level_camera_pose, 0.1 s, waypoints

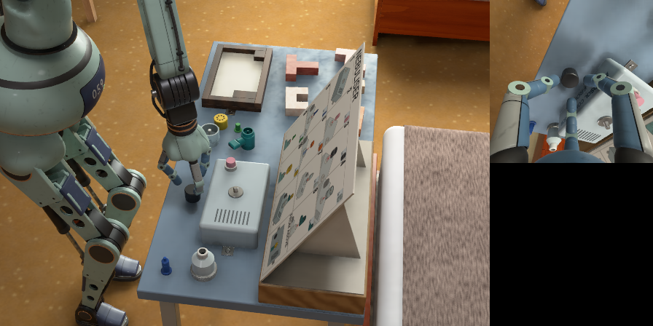R -124 1183 1173, 6 100 0, 99 -6 -12, 43, tips 0 -30 147, 26 15 146, -25 15 146. Base. Camera 1237, -1 69 72, 100 1 0
R469796543506600500599494488043t500500500i500500500m500500500 B500500500

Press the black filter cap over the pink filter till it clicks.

R469800543506600500599494488043t500501500i500499500 B499500500
